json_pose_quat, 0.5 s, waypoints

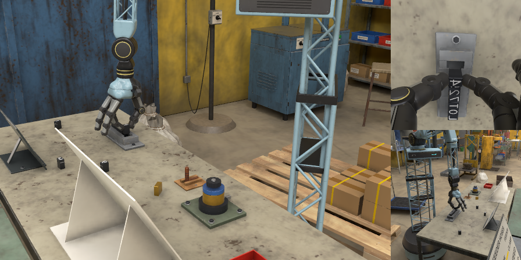R 561 260 75, 3 4 -100, 65 76 5, 16, tips 0 -22 175, 30 95 176, 0 18 177, -30 95 176. Camera -113 1720 651, 25 -90 -35, -96 -27 0
{"arm": {"position": [0.561, 0.260, 0.075], "rotation": [0.007, 0.345, 0.938, 0.022], "gripper": 0.016, "thumb": [0.000, -0.022, 0.175], "index": [0.030, 0.095, 0.176], "middle": [0.000, 0.018, 0.177], "ring": [-0.030, 0.095, 0.176]}}

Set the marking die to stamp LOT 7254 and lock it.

{"arm": {"position": [0.561, 0.259, 0.062], "rotation": [0.006, 0.345, 0.938, 0.022], "gripper": 0.002, "thumb": [0.000, -0.010, 0.171], "middle": [0.000, 0.000, 0.169]}}
